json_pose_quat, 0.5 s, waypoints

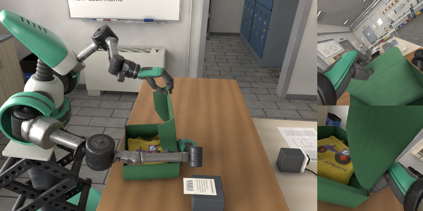R 632 -152 849, -11 37 -92, 8 93 36, 64, tips 15 7 125, 21 86 126, 4 86 125, -12 87 122, -28 89 109. L 576 -102 1137, 55 -6 -83, -83 5 -56, 0, tips 17 -44 122, 21 -57 125, 5 -57 125, -12 -57 122, -28 -59 110. Base. Camera 482 -1020 1597, 6 87 -49, 100 -6 1
{"right": {"position": [0.632, -0.152, 0.849], "rotation": [0.062, -0.027, -0.980, -0.185], "gripper": 0.064, "thumb": [0.015, 0.007, 0.125], "index": [0.021, 0.086, 0.126], "middle": [0.004, 0.086, 0.125], "ring": [-0.012, 0.087, 0.122], "little": [-0.028, 0.089, 0.109]}, "left": {"position": [0.576, -0.102, 1.137], "rotation": [0.190, -0.651, 0.701, -0.221], "gripper": 0.000, "thumb": [0.017, -0.044, 0.122], "index": [0.021, -0.057, 0.125], "middle": [0.005, -0.057, 0.125], "ring": [-0.012, -0.057, 0.122], "little": [-0.028, -0.059, 0.110]}, "base": [0.000, 0.000, 0.000]}

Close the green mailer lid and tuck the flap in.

{"right": {"rotation": [0.061, -0.028, -0.980, -0.185], "thumb": [0.015, 0.007, 0.124], "index": [0.021, 0.087, 0.126], "middle": [0.004, 0.087, 0.125]}, "left": {"position": [0.569, -0.102, 1.134], "rotation": [0.291, -0.617, 0.663, -0.310], "thumb": [0.017, -0.057, 0.117], "index": [0.020, -0.047, 0.121], "middle": [0.005, -0.056, 0.125], "ring": [-0.012, -0.056, 0.122], "little": [-0.027, -0.056, 0.109]}}
